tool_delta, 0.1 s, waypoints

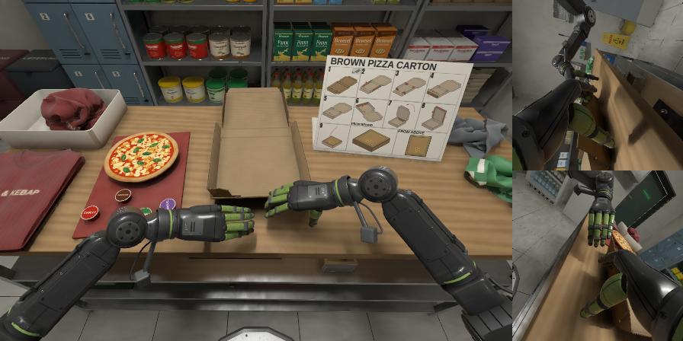R 87 524 300, -26 96 10, -96 -27 11, 96, tips 15 -12 123, 21 105 124, 4 106 125, -14 106 122, -29 107 100. L -69 523 279, 38 74 56, -92 27 27, 96, tips 15 12 123, 21 -106 124, 4 -107 125, -13 -107 122, -28 -106 101. Base. Head 0 49. Camera 577, 0 75 66, 100 0 0

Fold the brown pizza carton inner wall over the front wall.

R495500503505508511500t500500500i500500501m500500499r498501500l503498501 L504500502497484505500t500499500i500500500m499500501r500500500l500501500 B500500500 E501499
